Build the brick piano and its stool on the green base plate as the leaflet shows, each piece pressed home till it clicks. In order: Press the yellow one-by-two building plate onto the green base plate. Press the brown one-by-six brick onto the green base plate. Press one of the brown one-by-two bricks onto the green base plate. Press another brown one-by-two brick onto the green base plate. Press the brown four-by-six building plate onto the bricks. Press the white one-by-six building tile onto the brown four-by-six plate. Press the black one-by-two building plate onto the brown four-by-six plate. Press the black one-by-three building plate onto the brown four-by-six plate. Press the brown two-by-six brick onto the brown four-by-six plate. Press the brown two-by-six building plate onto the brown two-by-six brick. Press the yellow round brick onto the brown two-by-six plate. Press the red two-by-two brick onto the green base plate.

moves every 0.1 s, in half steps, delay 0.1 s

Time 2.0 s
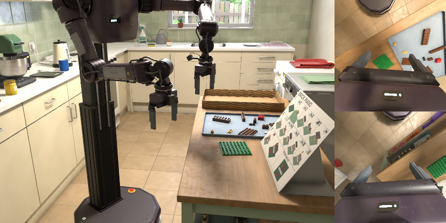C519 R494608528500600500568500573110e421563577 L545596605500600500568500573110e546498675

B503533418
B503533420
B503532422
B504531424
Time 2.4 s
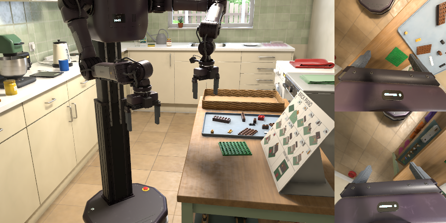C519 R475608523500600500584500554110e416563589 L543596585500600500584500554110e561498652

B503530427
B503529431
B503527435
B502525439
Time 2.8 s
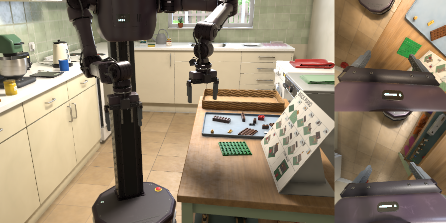C519 R457608522500600500594500534110e414563600 L537596568500600500594500534110e570498629

B502523444
B502520450
B502518455
B501516461
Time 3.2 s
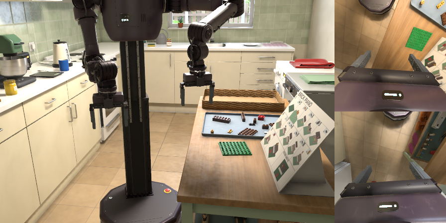C519 R444608525500600500598500518110e415563608 L530596556500600500598500518110e573498610

B501513468
B500510475
B500508482
B500505488
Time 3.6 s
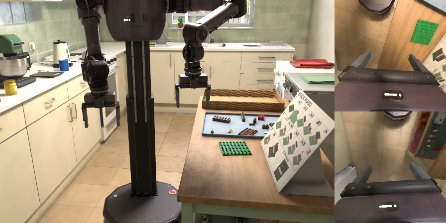C519 R437608527500600500600500508110e415563613 L525596550500600500600500508110e573498599

hold
hold
hold
hold
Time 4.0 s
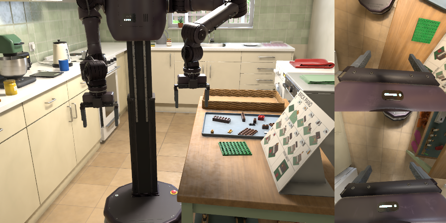C519 R436608527500600500600500507110e416563615 L525596549500600500600500507110e573498596

hold
hold
R484500501500500503500
R448504496498502509500
R400508492498506519500
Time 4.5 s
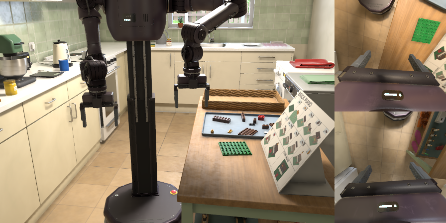C519 R435608527499600500600501507110e415563614 L525596549500600500600500507110e573498596

R364508490499508524500
R352500490498508526500
R366492494496508525500
R404490497498506519500
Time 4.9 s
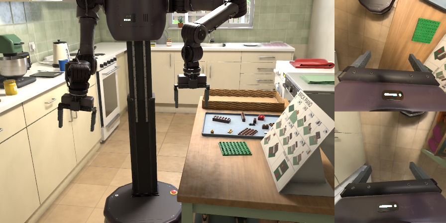C519 R408609525482598500598518502110e401562613 L524596549500600500600500507110e573498596

R452494501500502510500
hold
hold
hold
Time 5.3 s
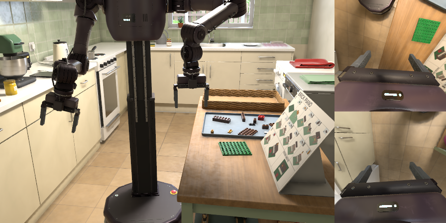C519 R395608524473596499596527499110e394562613 L524596549500600500600500507110e573498596

hold
hold
hold
R498496503
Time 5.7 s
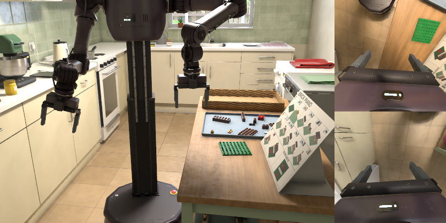C519 R395608524473596499596527499110e394562613 L525596549500600500600500507110e573498596

hold
R499498504
hold
hold
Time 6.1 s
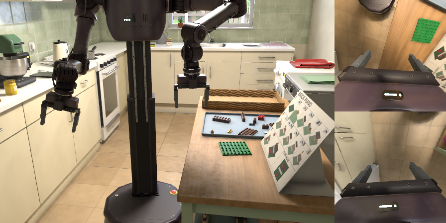C519 R395608524473596499596527499110e394562613 L525596549500600500600500507110e573498596

hold
R500504503 L499504502
R500514503e499512494 L499514502e495516496
R499526502e500526493 L500524503e497528498
R499534502e500536493 L500532503e497538498
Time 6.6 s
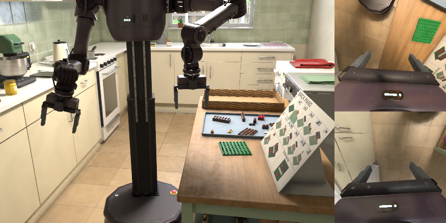C519 R395609524473596499596527499110e394563613 L524598549500600500600500507110e573499596

R499540502e499538494 L499540502e495542496
R498548503e496538495 L499550502e494546495
R500548503e498536493 L499548502e494546495
R500542503e500536493 L499540504e495542496
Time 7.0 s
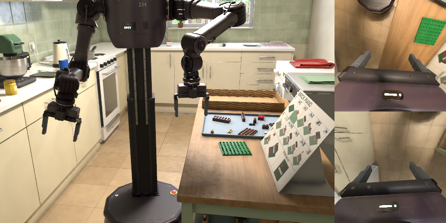C519 R395619524473596500596527499110e394571613 L524608549500600500600500507110e573509596

R499534502e500536493 L500534503e497538498
R499534502e499536494 L500536503e497538498
R500534503e499536494 L499536502e495538496
R500538503e500536493 L499538502e495540496
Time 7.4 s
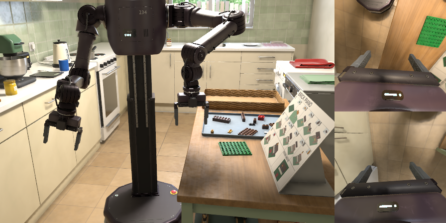C519 R395628524473596500596527499110e394580613 L525617549500600500600500507110e573517596

R499538502e500536493 L499536502e495540496
R499536502e500536493 L499534502e497540498
R499536502e499536494 L499536502e497540498
R500536503e499536494 L500536503e497538498
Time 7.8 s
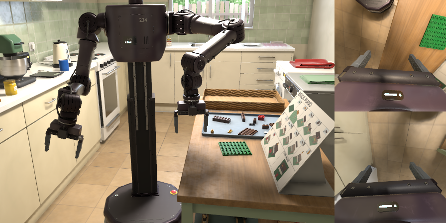C519 R395638524473596500596527499110e394591613 L524626549500600500600500507110e573528596

R500536503e499536494 L500538503e497538498
R499534502e500536493 L499534502e497538498
R499536502e500536493 L500534503e497538498
R500538503e500536493 L499538502e497540498
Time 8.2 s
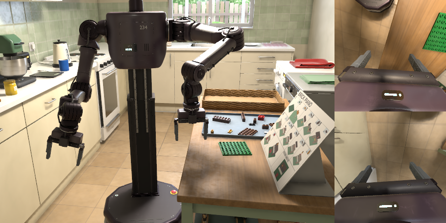C519 R395645524473596499596527499110e394597613 L524634549500600500600500507110e573534596

R500536503e499536494 L499538502e495540496
R499536502e499536494 L499536502e495538496
R499536502e500536493 L500534503e497538498
R499534502e500538493 L499534504e497538498
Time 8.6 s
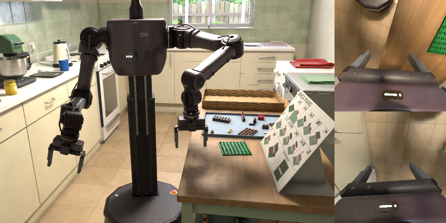C519 R395654524473596500596527499110e394605613 L524642549500600500600500507110e573543596

R500530503e502538494 L499530502e498538499
R500522503e502532494 L499522502e498532499
R499510502e502518494 L500510503
L500502503
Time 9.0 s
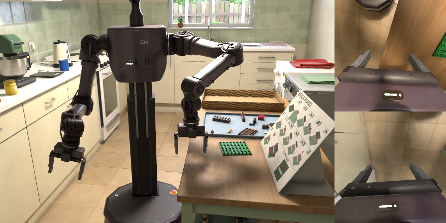C519 R395661524473596499596527499110e394615613 L524649549500600500600500507110e573551596

hold
hold
hold
L499486502500500500460
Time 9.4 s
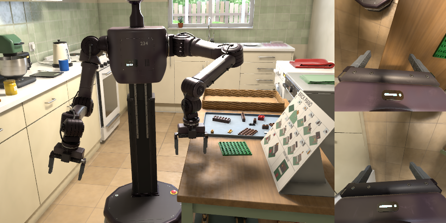C519 R395661524473596499596527499110e394615613 L524649549500600500600500507110e573551596

L502472504500500500460
L509466512500502500460
L517466523500506500460
L533478546500512500460
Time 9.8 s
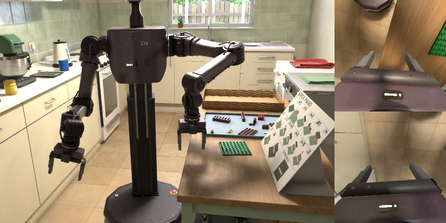C519 R395661524473596499596527499110e394615613 L526644551500600500600500506083e575549598

L551494564500516500460
L568502585500520500462
L577500597500524500500
L579500601500526500500
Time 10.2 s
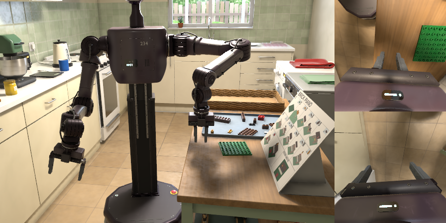C519 R395661524473596500596527499110e394615613 L539642566500600500600500492026e585548613

L581502602500526500500
R499500502 L581502602501526498500
L582500600501526498500
L580500599500526500500
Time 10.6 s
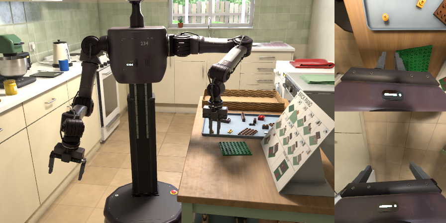C519 R395661525473596499596527499110e394615613 L557642588500600500596500472024e594547642

Re500498497 L577502600500526500500e480500635
L569502591501522498500e471504617
L558500575500520500500
L543500553500514500500
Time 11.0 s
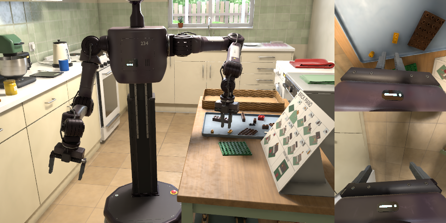C519 R395661525473596499596527499110e394615613 L574643608500600500590500455024e590547673

L526500532501508498500
L512500517501504498500
hold
hold
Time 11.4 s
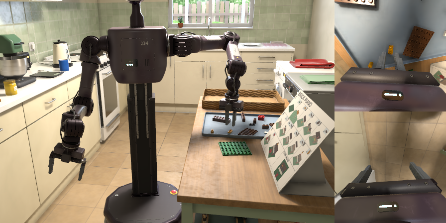C519 R395661524473596500596527499110e394614613 L579643614500600500587500450024e586546682

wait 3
L498498503
L496498505
hold
hold
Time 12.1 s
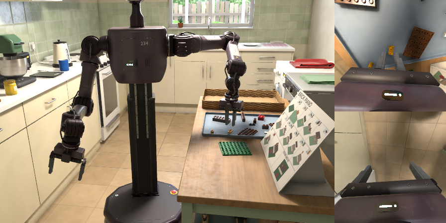C519 R395661524473596499596527499110e394614613 L579643615500600500587500450024e586546683

hold
L500506500
L502516501
L500526503500502500500
L499528502
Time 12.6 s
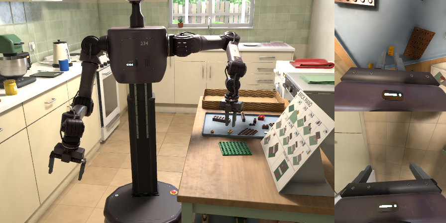C519 R395661525473596499596527499110e394614613 L579645615500600500587500450024e586546682

L499522502
L499514502498500499477
hold
hold
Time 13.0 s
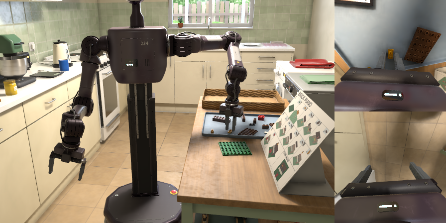C519 R395661524473596499596527499110e394614613 L579650615500600500586500450024e587546680

hold
hold
hold
L499496502
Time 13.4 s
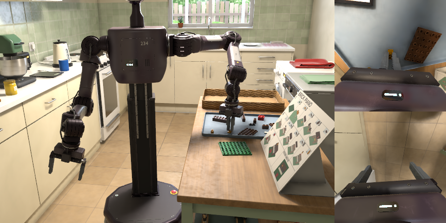C519 R395661525473596499596527499110e394615613 L579650615500600500586500450009e587546680

L499484502
L498470499
L498462496500498500500e496508509
L498472496e499506504
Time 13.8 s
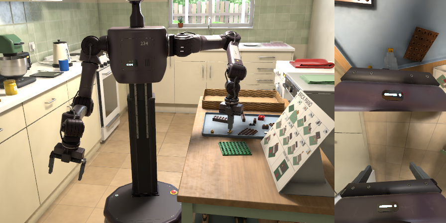C519 R395661525473596499596527499110e394615613 L579647615500600500586500450000e587545681

hold
hold
L499498502500500500523
hold
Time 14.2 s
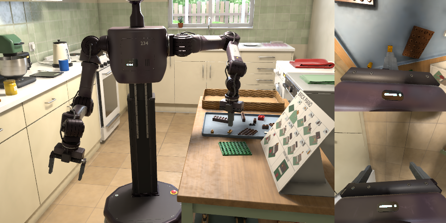C519 R395661524473596499596527499110e394614613 L579644614500600500587500450000e586546682

hold
hold
hold
hold
hold
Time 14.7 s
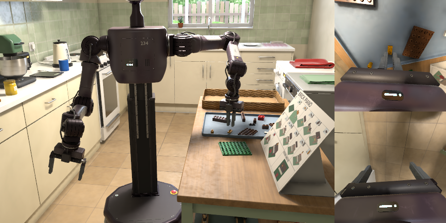C519 R395661524473596499596527499110e394614613 L579644614500600500587500450023e586546682

hold
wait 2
L498506503
L498516503
L499524504
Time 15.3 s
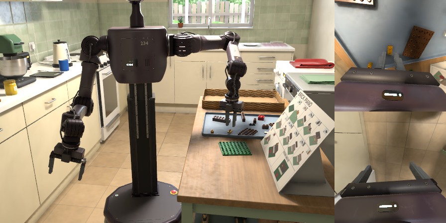C519 R395661525473596499596527499110e394614613 L579644614500600500587500450023e586546682

L499526504
L498520503
L498512503
hold
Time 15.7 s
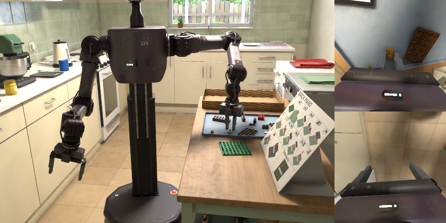C519 R395661524473596499596527499110e394614613 L579650615500600500587500450023e587546680

L497500500
hold
L499498502
L499498502500500500490
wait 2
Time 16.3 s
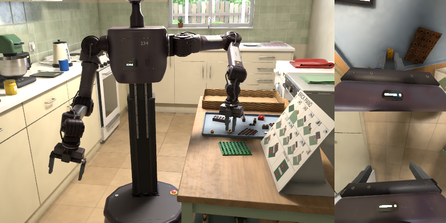C519 R395661524473596499596527499110e394614613 L579651615500600500587500450023e587546679

hold
hold
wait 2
L499500502
L497504500
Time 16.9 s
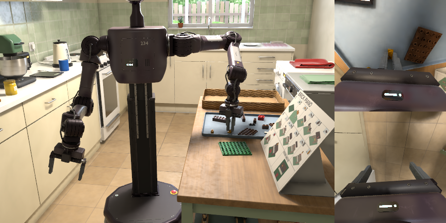C519 R395661524473596499596527499110e394614613 L579651614500600500587500450013e587546679

hold
hold
hold
L498502503
L498504503500500500487
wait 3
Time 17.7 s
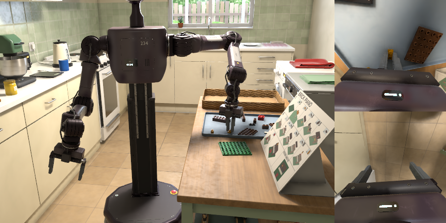C519 R395661525473596499596527499110e394614613 L579651614500600500587500450013e588546679

hold
hold
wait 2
L498486503
L499468502
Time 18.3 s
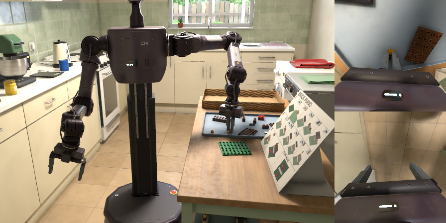C519 R395661524473596499596527499110e394614613 L579651615500600500587500450009e587546679

L498452496500498500500
L499448489500496500500
L500468464500488500500
L501490436500478500500
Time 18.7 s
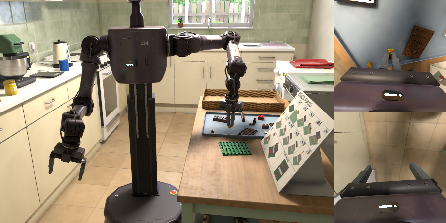C519 R395661525473596499596527499110e394614613 L579642613500600500587500451009e586545681

L504502405500470500500
L506506384500464500500
L505508375500460500500
L504510380498460499500
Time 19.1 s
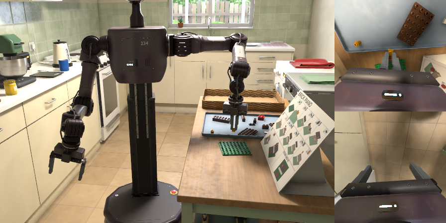C519 R395661524473596499596527499110e394614613 L580642593499600500596501472009e593546661

L503512401498466499500
L502512426498474499500
L501512456498484499500
L500514480
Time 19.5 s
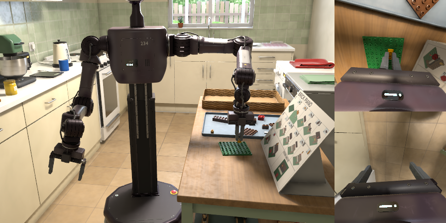C519 R395661524473596499596527499110e394614613 L581645570500600500600500498009e593548638

L499510494500498500500
L499506502
hold
L499498502
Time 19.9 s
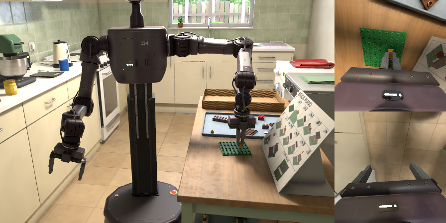C519 R395661525473596499596527499110e394614613 L581648568500600500600500501009e593549634

hold
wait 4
L497502500
L498506499500500497500
L499506502
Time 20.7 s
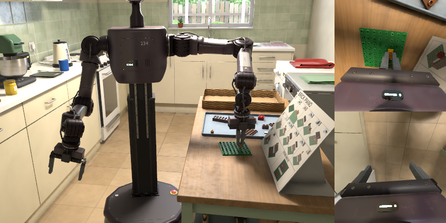C519 R395661524473596499596527499110e394614613 L581648567500600500600500501009e593549634

L499506502
L498506503
L498506503
L498508503
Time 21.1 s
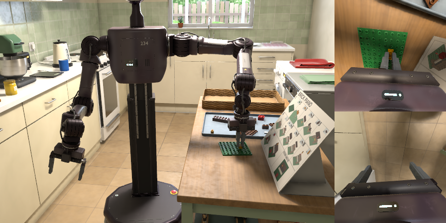C519 R395661525473596499596527499110e394614613 L581650567501600500600499501009e593549633

L498512503
L498512503
L498514503
hold
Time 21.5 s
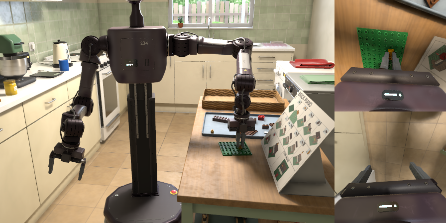C519 R395661525473596499596527499110e394614613 L581651567501600500600499501009e592549633

hold
L498512503
L498510503
L498508503
L498504503
L498502503
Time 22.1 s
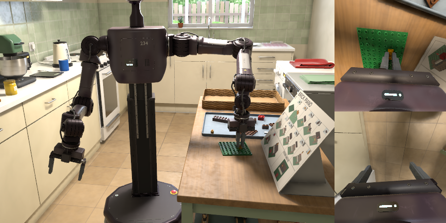C519 R395661524473596499596527499110e394614613 L581651567501600500600499501009e592549633

L498500503499500502500
hold
L498498503500500500511
hold
hold
